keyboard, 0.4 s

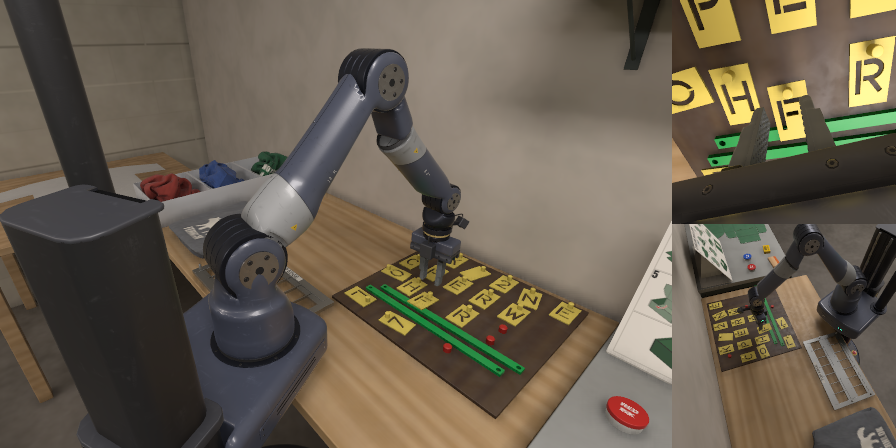R 237 553 796, 0 100 0, 73 0 -69, 32. Base. Camera 625, -1 45 89, 100 1 0

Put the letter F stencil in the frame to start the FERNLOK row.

> d5 f22 s1 k3 e3 j4
